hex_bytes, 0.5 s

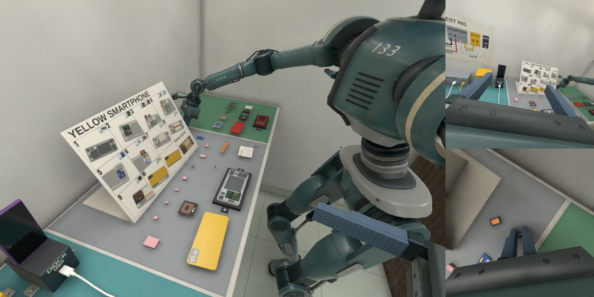R -157 528 909, -33 93 -17, -47 0 88, 12. L 82 177 89, -84 7 54, 54 -5 84, 110. Base. Camera 546, 3 58 82, 100 -6 0

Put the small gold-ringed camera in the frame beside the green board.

7F56F16987E2803853EBF800800800800800800000800800800
